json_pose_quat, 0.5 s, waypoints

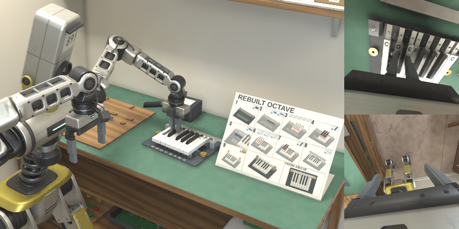R 322 -112 341, 0 0 -100, 0 -100 0, 110. L 219 558 60, 0 0 -100, 99 -11 0, 18. Base. Camera 1093 -970 1033, -45 77 -46, 86 51 2
{"right": {"position": [0.322, -0.112, 0.341], "rotation": [0.001, -1.000, 0.000, 0.000], "gripper": 0.110}, "left": {"position": [0.219, 0.558, 0.060], "rotation": [0.000, 0.745, 0.667, -0.001], "gripper": 0.018}, "base": [0.000, 0.000, 0.000]}

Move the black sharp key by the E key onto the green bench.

{"right": {"position": [0.322, -0.113, 0.341]}, "left": {"position": [0.220, 0.559, 0.058], "rotation": [0.000, 0.745, 0.667, 0.000], "gripper": 0.000}, "base": [0.001, 0.000, 0.001]}
